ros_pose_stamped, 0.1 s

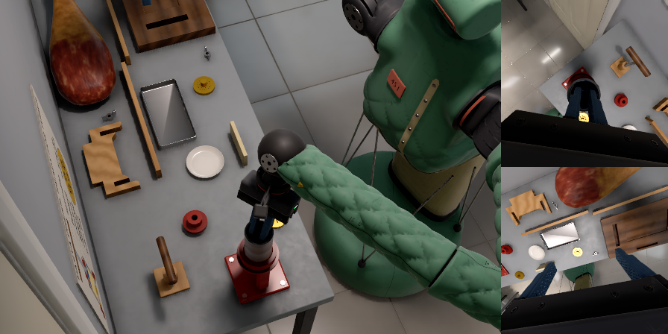R 595 -496 345, 0 0 -100, -34 -94 0, 110. L 700 130 234, 31 14 -94, 40 -92 -1, 14. Camera 1047 579 1439, -30 -41 -86, -82 57 1
right_pose: {position: {x: 0.5954, y: -0.4959, z: 0.3450}, orientation: {x: -0.985, y: 0.172, z: 0.001, w: 0.001}}
right_gripper: {position: 0.1100}
left_pose: {position: {x: 0.6999, y: 0.1304, z: 0.2336}, orientation: {x: -0.965, y: -0.198, z: -0.169, w: 0.038}}
left_gripper: {position: 0.0143}

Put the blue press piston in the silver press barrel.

right_pose: {position: {x: 0.5951, y: -0.4960, z: 0.3453}, orientation: {x: -0.985, y: 0.171, z: 0.001, w: 0.001}}
left_pose: {position: {x: 0.7004, y: 0.1302, z: 0.2282}, orientation: {x: -0.964, y: -0.199, z: -0.171, w: 0.036}}
left_gripper: {position: 0.0000}
